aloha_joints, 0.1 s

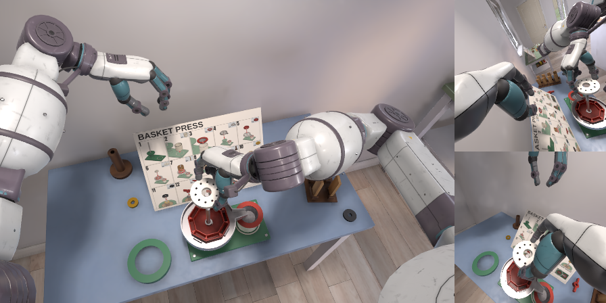R joints 99 29 -64 132 49 -97 92, 570 92 333, 0 32 -95, 100 5 1, 51, tips 23 8 153, 21 102 155, 9 56 79. L joints 128 40 -89 71 143 -83 -63, 776 137 458, -13 -22 -97, 12 96 -23, 25, tips 21 -35 153, 30 -80 154, 6 -80 154. Torso joints 442. Base. Camera 248 231 1018, 48 -28 -83, -48 -88 3
[2.237, 0.697, -1.555, 1.242, 2.504, -1.445, -1.092, 0.21, 0.021, -0.035, 0.153, 0.030, -0.080, 0.154, 0.006, -0.080, 0.154, 1.726, 0.501, -1.122, 2.307, 0.856, -1.694, 1.613, 0.43, 0.023, 0.008, 0.153, 0.021, 0.102, 0.155, 0.009, 0.056, 0.079, 0.442, 0.000, 0.000, 0.000]

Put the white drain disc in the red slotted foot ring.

[2.237, 0.697, -1.555, 1.242, 2.504, -1.445, -1.092, 0.20, 0.021, -0.035, 0.153, 0.030, -0.080, 0.154, 0.006, -0.080, 0.154, 1.712, 0.505, -1.124, 2.305, 0.852, -1.685, 1.612, 0.30, 0.023, 0.017, 0.153, 0.022, 0.094, 0.154, 0.009, 0.056, 0.079, 0.442, 0.000, 0.000, 0.000]
